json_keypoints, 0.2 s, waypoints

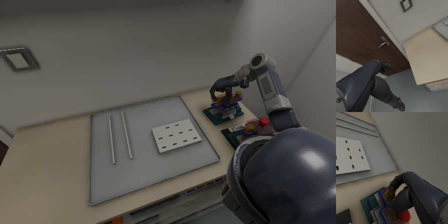R 438 -578 124, 0 -1 -100, 92 39 -1, 22, tips 15 29 123, 23 65 124, 7 66 125, -10 40 64, -21 39 58. L 368 450 347, 0 0 -100, -100 0 0, 96, tips 15 12 123, 21 -106 124, 4 -106 125, -13 -107 122, -28 -104 102. Base. Head -34 44. Camera 100 -47 601, 59 -41 -70, -57 -83 0
{"right": {"points": [438.8, -577.1, 244.4, 419.1, -585.8, 124.5, 457.5, -569.7, 124.2], "thumb": [14.7, 28.6, 123.4], "index": [23.3, 64.9, 124.5], "middle": [6.6, 65.5, 124.9], "ring": [-9.6, 40.1, 64.2], "little": [-21.2, 39.3, 58.1]}, "left": {"points": [368.2, 450.1, 466.5, 309.9, 450.1, 346.7, 425.9, 450.1, 346.3], "thumb": [15.1, 12.0, 123.1], "index": [21.1, -105.7, 124.2], "middle": [4.0, -106.2, 125.3], "ring": [-12.5, -106.9, 121.5], "little": [-28.1, -104.4, 102.2]}, "base": [0.0, 0.0, 0.000], "head": [-0.600, 0.768]}

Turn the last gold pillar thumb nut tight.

{"right": {"points": [438.5, -576.4, 244.8, 425.4, -576.0, 124.9, 451.0, -578.2, 124.8], "thumb": [17.7, 49.6, 116.4], "index": [21.8, 54.8, 120.9], "middle": [5.8, 52.8, 119.4], "ring": [-9.6, 40.1, 61.3], "little": [-20.2, 39.7, 55.2]}, "left": {"points": [367.7, 450.5, 466.6, 309.5, 450.4, 346.7, 425.5, 450.4, 346.5]}, "base": [-0.1, -0.1, 0.000]}
